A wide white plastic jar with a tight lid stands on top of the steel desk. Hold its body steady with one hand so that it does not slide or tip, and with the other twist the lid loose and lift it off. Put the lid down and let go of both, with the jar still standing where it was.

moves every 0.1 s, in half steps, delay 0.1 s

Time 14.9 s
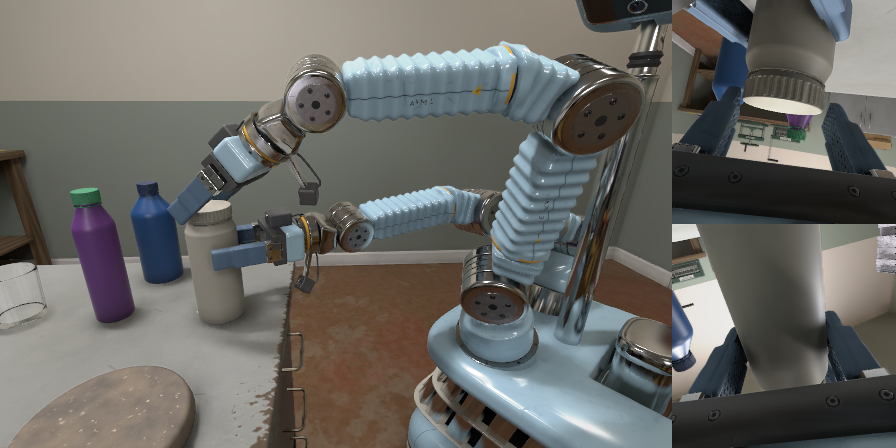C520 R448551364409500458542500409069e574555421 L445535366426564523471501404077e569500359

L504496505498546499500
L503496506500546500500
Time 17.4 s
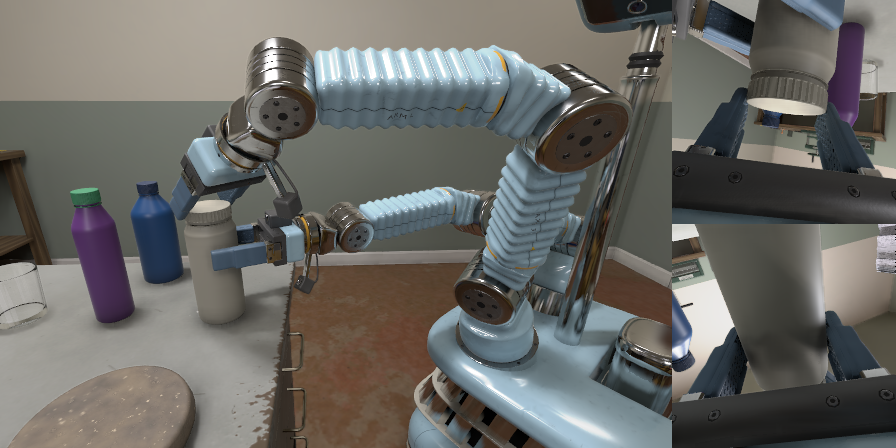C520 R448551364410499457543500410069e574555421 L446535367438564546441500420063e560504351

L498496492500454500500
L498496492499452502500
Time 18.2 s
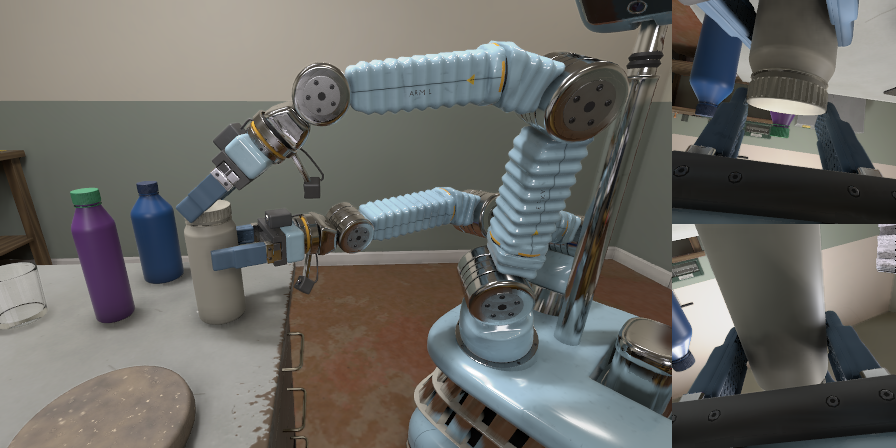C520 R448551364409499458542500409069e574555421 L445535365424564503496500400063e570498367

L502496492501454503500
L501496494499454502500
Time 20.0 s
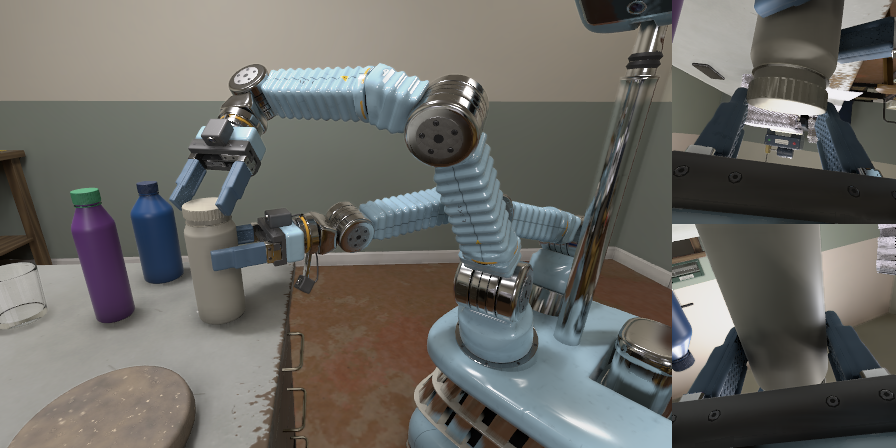C520 R448551364409500458542500409069e574555421 L448534361479564426596501474063e534506370

L504494500498478499500e456526501
hold
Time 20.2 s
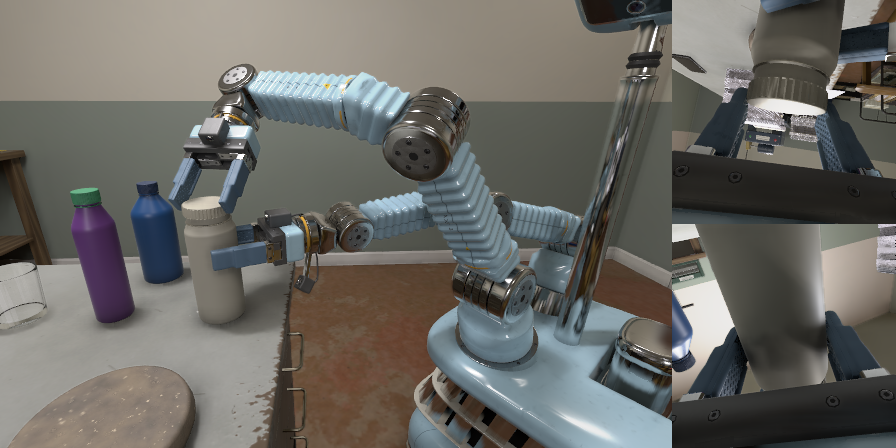C520 R447551364410500457543500410069e574555421 L448534361489564424599500485063e525511369

hold
hold
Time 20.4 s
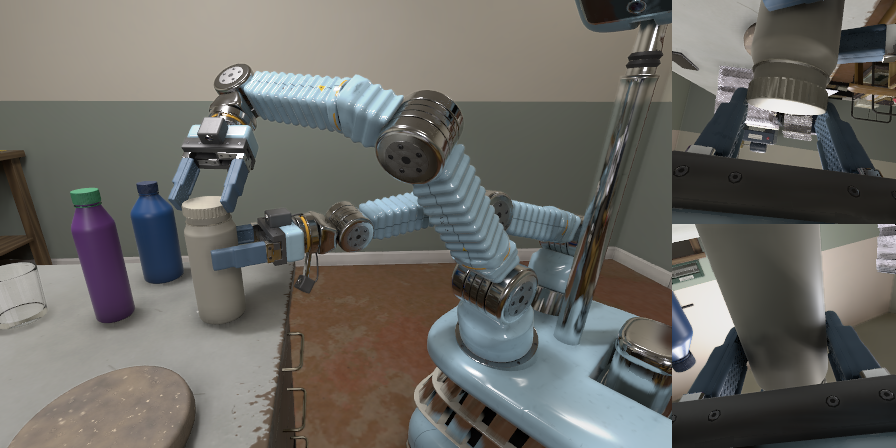C520 R448551364410500457543500410069e574555421 L448534361489564424599500486063e524511369

L500488500
L500478500500502500500
L503466495500510500500e518486512
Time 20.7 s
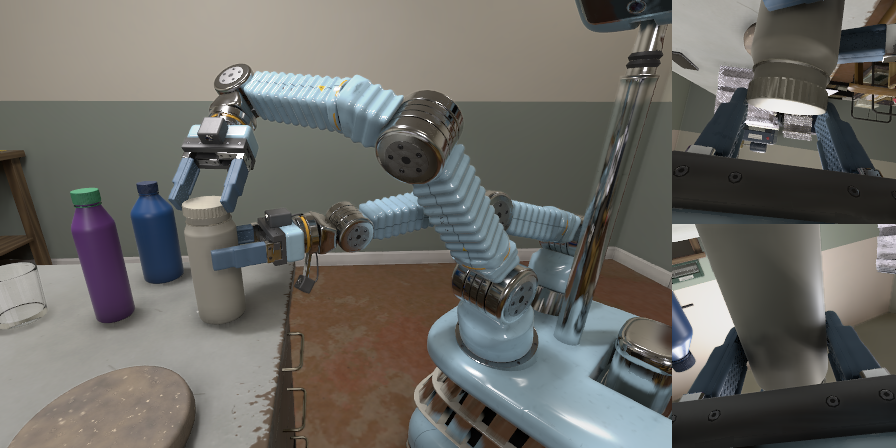C520 R448551364410500457543500410069e574555421 L448533361490564424599500486063e524511369

L506462485500518500500e546470516
L512464470500530500500
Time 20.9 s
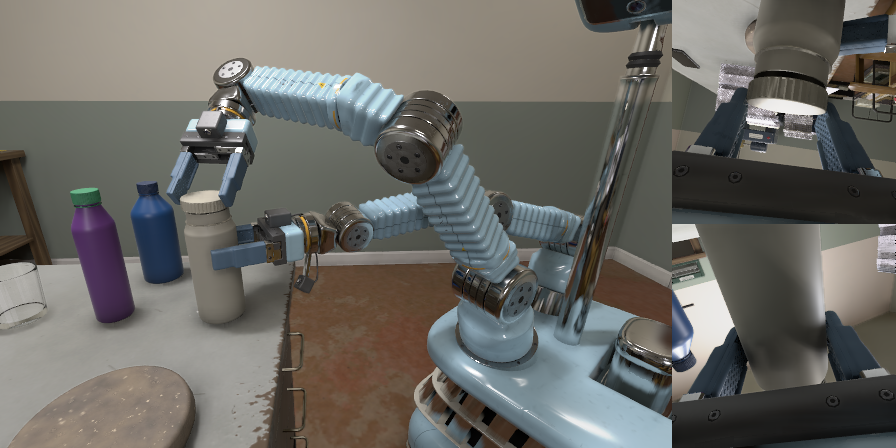C520 R447551365409500457543500409069e574555421 L448531361488564424599500485063e525510370

L516476459500538500500
L521488450500542500500
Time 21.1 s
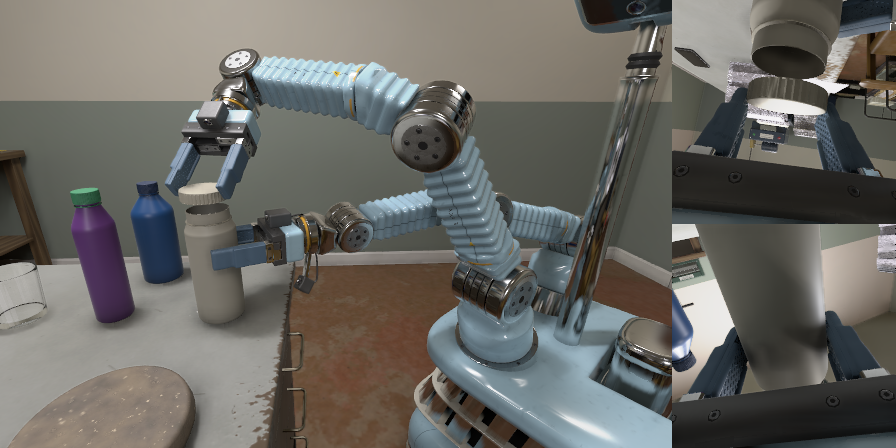C520 R447551365409499458542500409069e574555421 L449528358482564425597500477063e532506372

L524494445502542501500
L526494437502542501500
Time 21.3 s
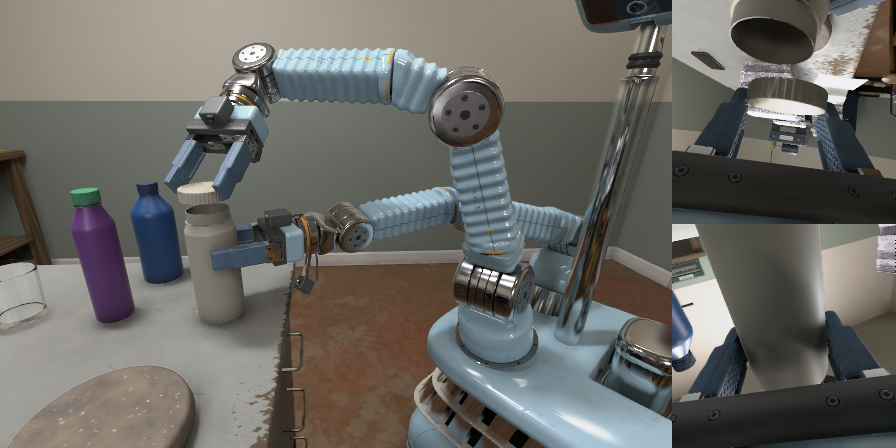C520 R448551365409500458542500409069e574555421 L451527352470564429592499461063e550497385

L529496431502544501500
L529504431502544501500
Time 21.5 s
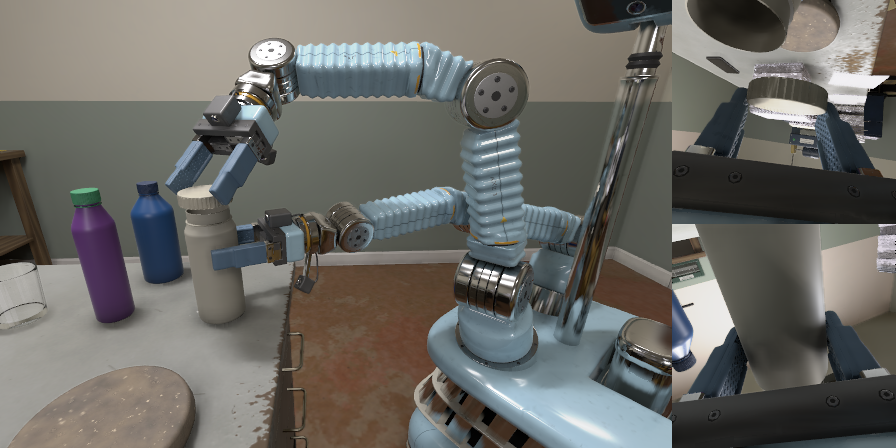C520 R448551365409500458542500409069e574555421 L452527348463564432588500452063e554496388

L528520433502542501500
L525548438500540500500
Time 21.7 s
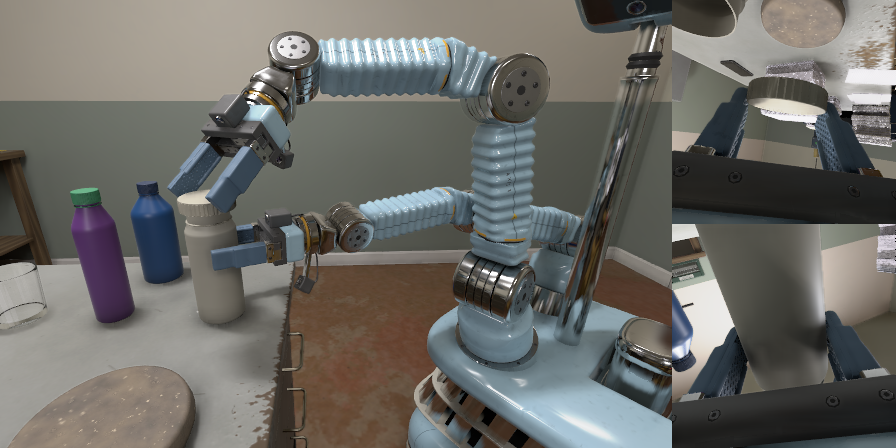C520 R448551365409500457543500409069e574555421 L455527341454564439580500439063e562495389

L522576448499540502500
L518598464500542500500
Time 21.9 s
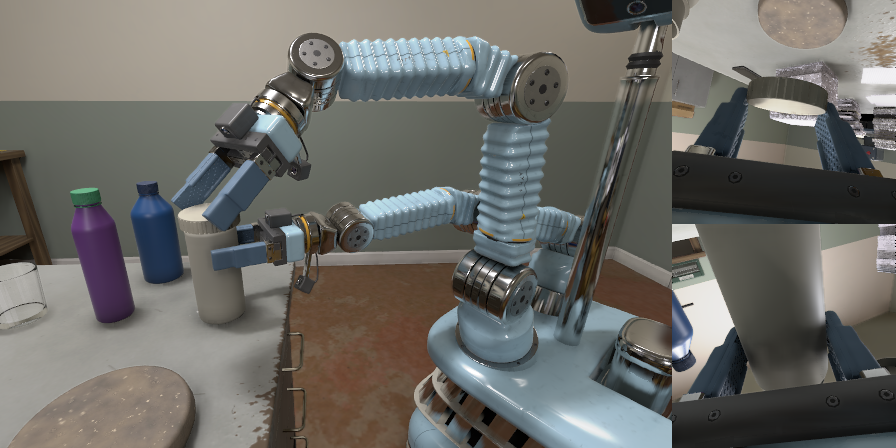C520 R448551365409500457543500409069e574555421 L457531335446564446571500429063e567495387

L513606477500542500500
L505610491500542500500
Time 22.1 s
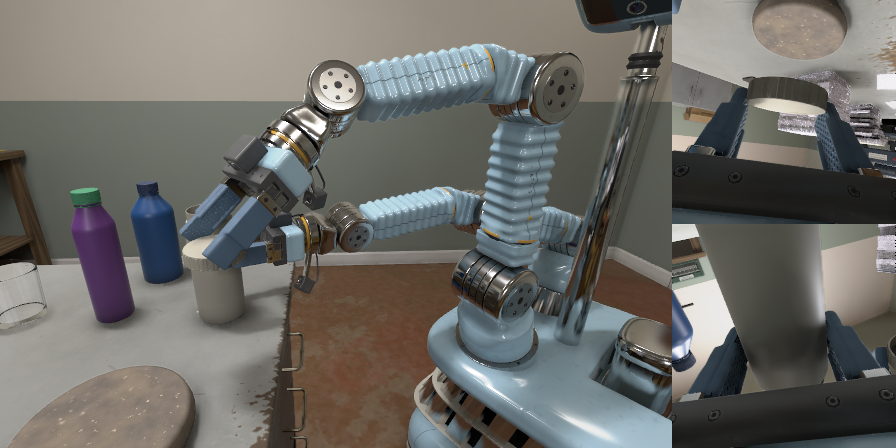C520 R448551365409500457543500409069e574555421 L459543331437564456558500418063e572495382

L500610500500540500500
L500602504500534500500
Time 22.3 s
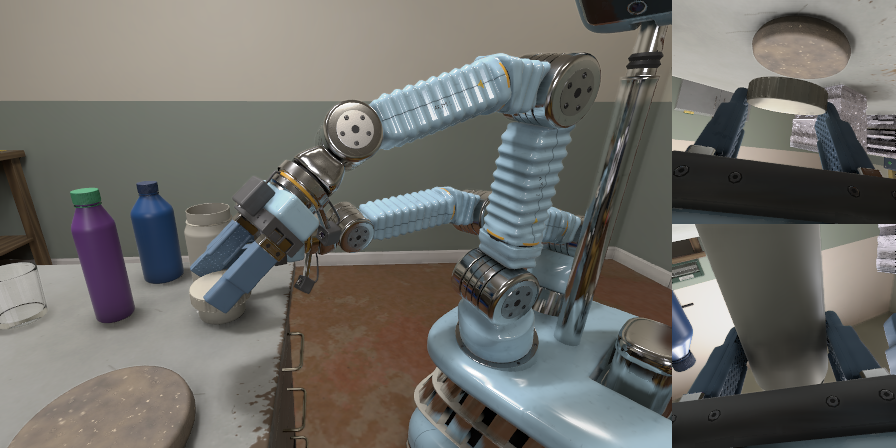C520 R448551364409500457543500409069e574555421 L459554330432564465546500411063e572496376

L503590504500526500500
L503574502500514500500
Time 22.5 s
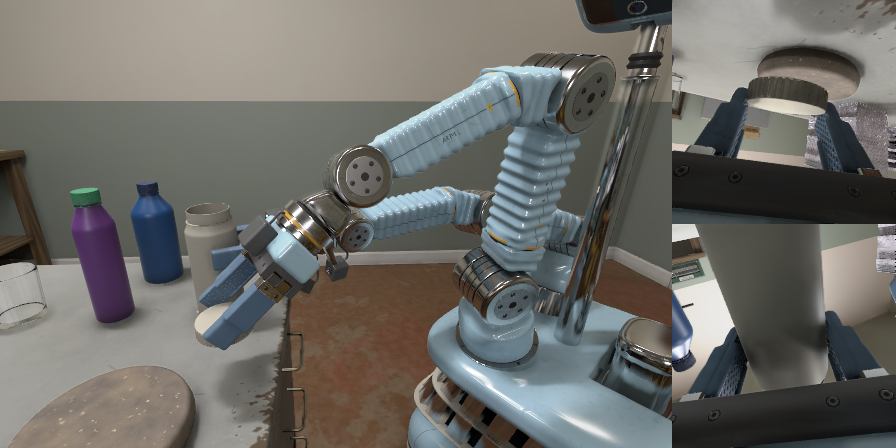C520 R448551364409500457543500409069e574555421 L459561331429564471538500408063e572496373

L502558501500506500500
L503538499
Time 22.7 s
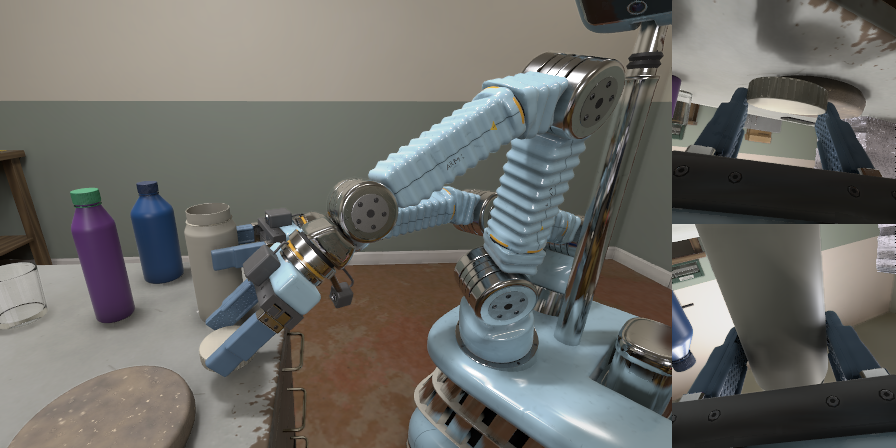C520 R448551364409500457543500409069e574555421 L459569331427564476532501405063e571497369

L502522501
L503508499
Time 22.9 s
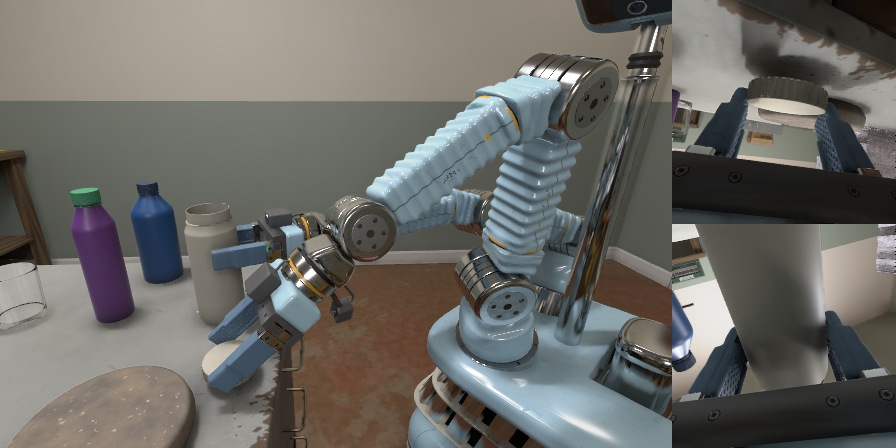C520 R448551364409500458542500409069e574555421 L459574331427564476532500405063e569498368

L502502501
hold
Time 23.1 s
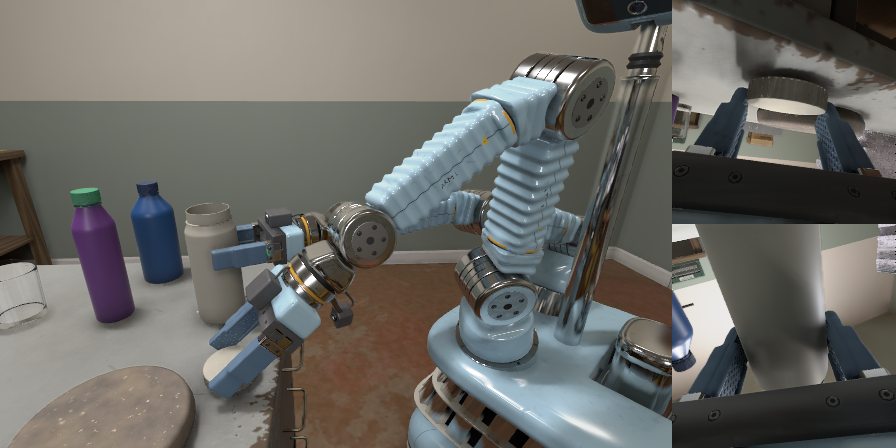C520 R448551364409500458542500409069e574555421 L459575331427564476532500405063e568498368

L502496501
hold
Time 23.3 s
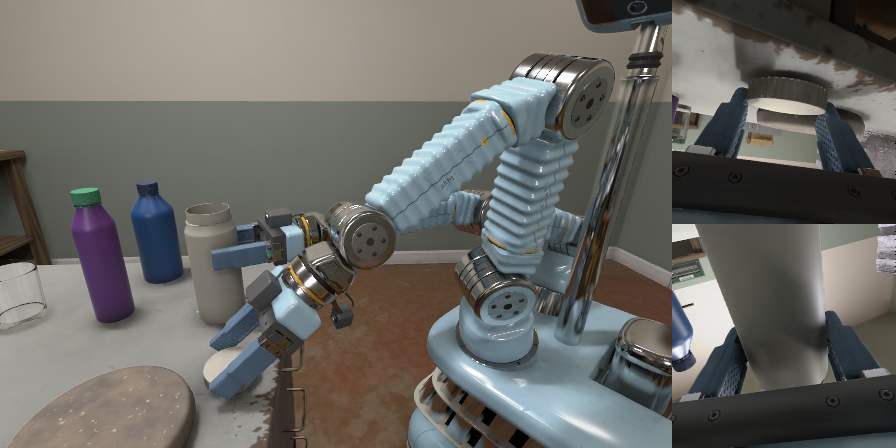C520 R448551364409500458542500409069e574555421 L459576331427564476532500405063e568498368

hold
L502500501
R503496502500500500525 L502500501500500500516
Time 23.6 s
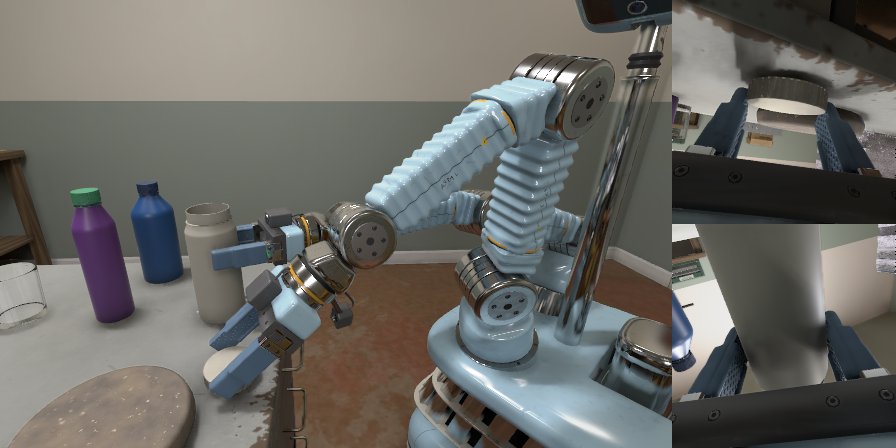C520 R448551364409500458542500409069e574555421 L459575331427564476532500405063e568498368

hold
hold
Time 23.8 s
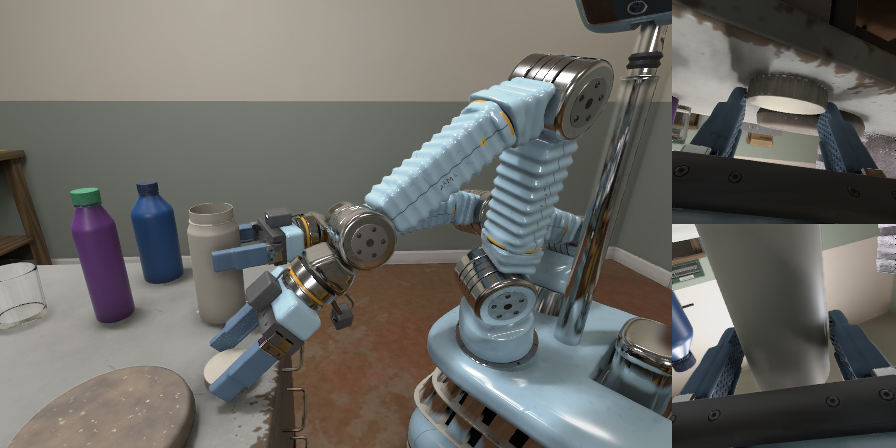C520 R448551365409500458542500409093e574555422 L459576331427564476532500405079e567498368

hold
R508496498 L506492501
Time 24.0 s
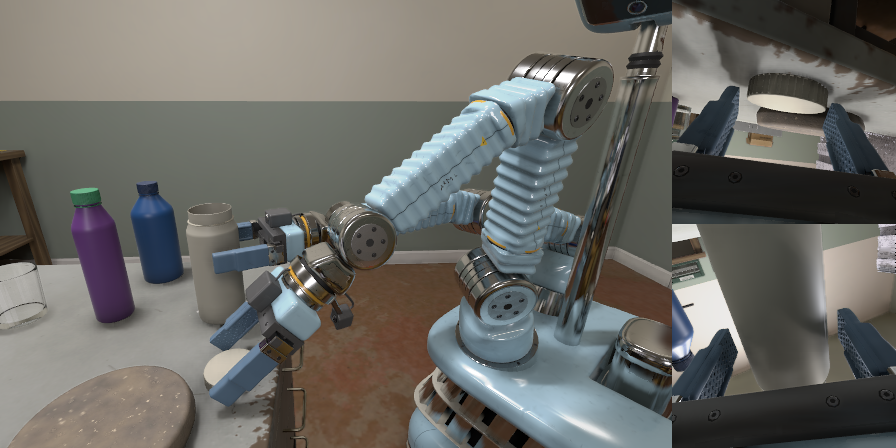C520 R448551365409500458542500409094e574555422 L459576331427564476532500405079e567498368

R518494501 L512482502
R535490511 L528464507500500500515
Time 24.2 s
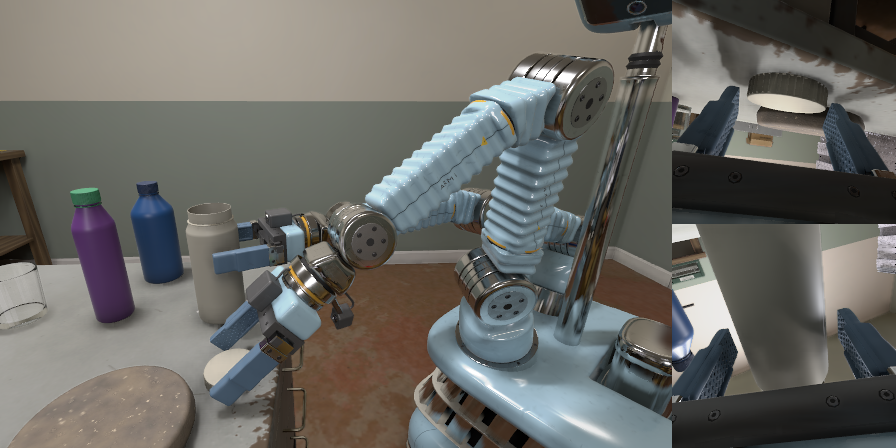C520 R448552364409500457543500409094e575554421 L459575331427564476532500405079e568497369

R554486526 L549444511
R571484537 L566430514
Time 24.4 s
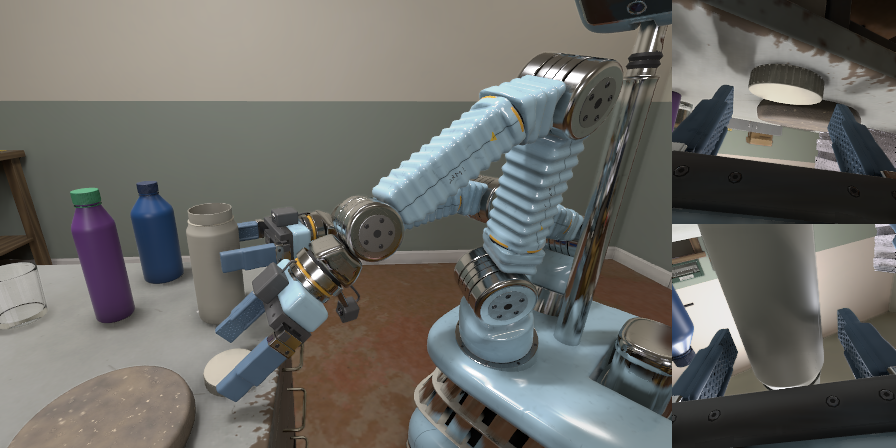C520 R451551366410500457543500410094e577548421 L462572331427564476532500405094e571497369

R582482541 L576428515
R578484537 L568440513
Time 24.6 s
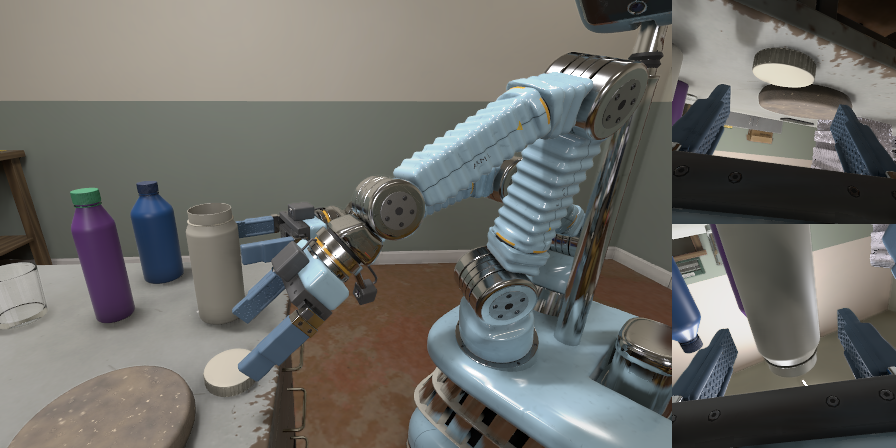C520 R460549370409499458542500409094e586531424 L470564333427564476532500405094e585498371

R564488529 L551458508
R543492517 L529476505
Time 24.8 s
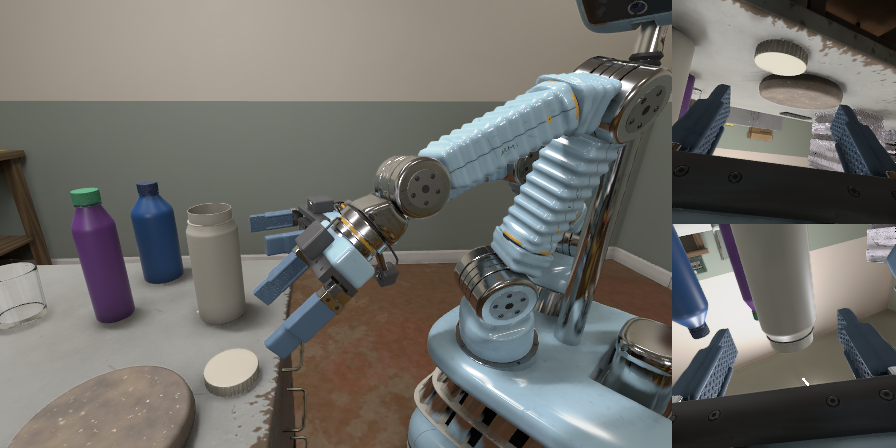C520 R466548373409499458542500409094e589527425 L475560334427564476532500405094e589499372

L512488502
R508496502
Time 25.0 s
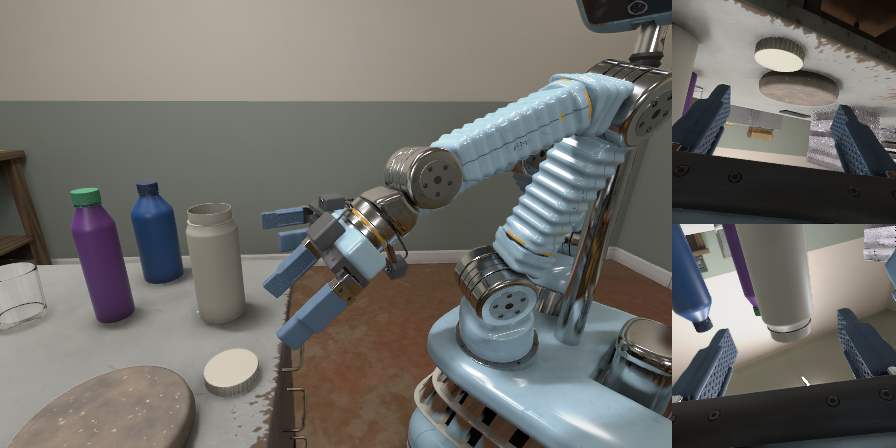C520 R469548375409500458542500409094e594522426 L477558334427564476532500405094e594500373

hold
hold
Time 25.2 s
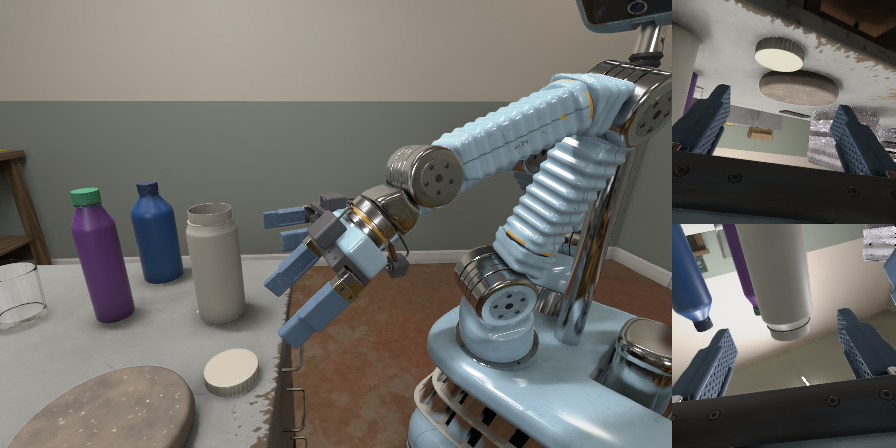C520 R469548375409500458542500409094e594522426 L477558334427564476532500405094e594500373

hold
hold
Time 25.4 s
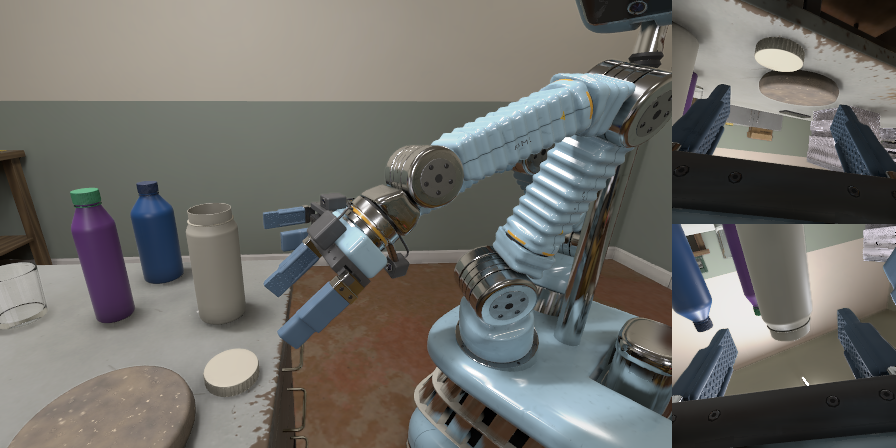C520 R469548375409500458542500409094e594522426 L477558334427564476532500405094e594500373

hold
hold
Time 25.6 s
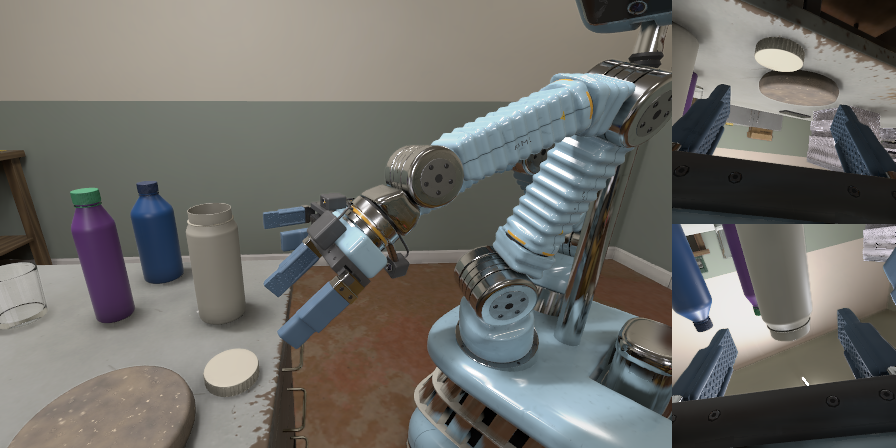C520 R469548375409500458542500409094e594522426 L477558334427564476532500405094e594500373

hold
hold
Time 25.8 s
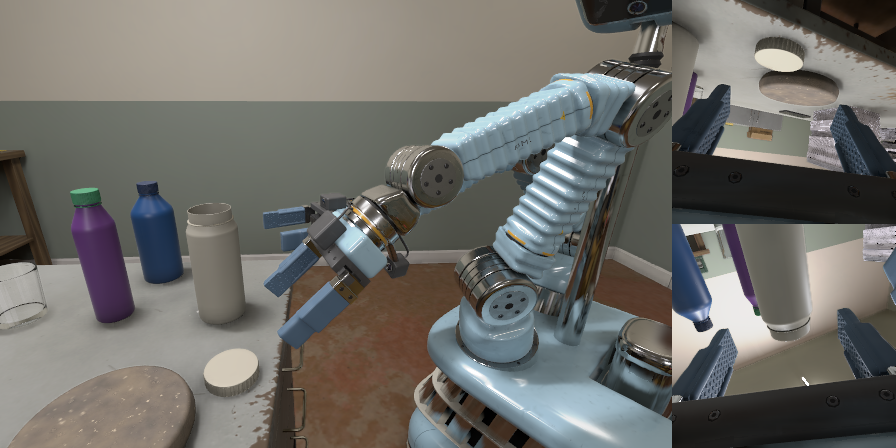C520 R469548375409500458542500409094e594522426 L477558334427564476532500405094e594500373

done
